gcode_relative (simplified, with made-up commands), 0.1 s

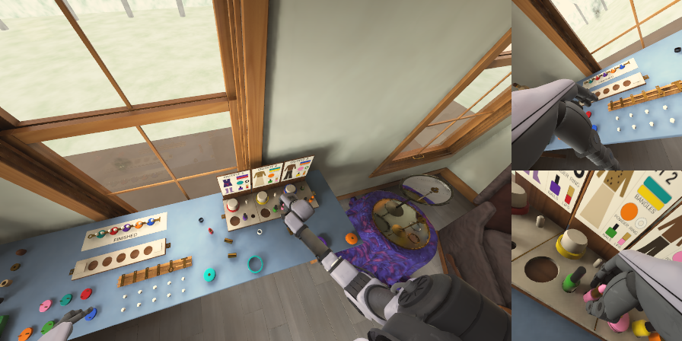R 442 -393 43, 4 1 -100, 94 -35 3, 22, tips 14 28 124, 22 66 125, 5 65 125, -12 42 57, -28 40 51. L 430 400 239, 0 0 -100, -100 0 0, 96, tips 15 12 123, 26 -105 124, 5 -106 125, -16 -106 122, -40 -102 103. Base. Camera 219 -43 908, 47 -35 -81, -59 -81 0

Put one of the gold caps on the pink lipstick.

T1 G91 G1 X-0.2 Y0.0 Z10.6 A0.0 B0.0 C0.0 S28.0
T1 M100 (ring) 0.0 -1.4 1.7
T1 M100 (little) 0.1 -0.3 1.5
